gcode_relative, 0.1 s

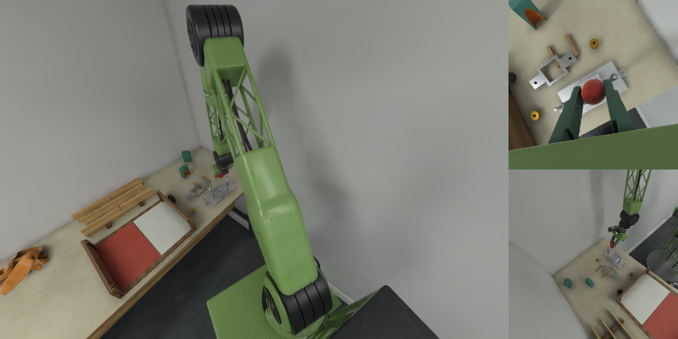R 753 -37 156, 50 3 -87, 10 -100 2, 32. Camera 11 154 882, 63 -36 -68, -50 -87 0

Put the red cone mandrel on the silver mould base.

G91 G1 X-1.7 Y5.1 Z-21.1 A0.1 B1.3 C3.1 S0.3
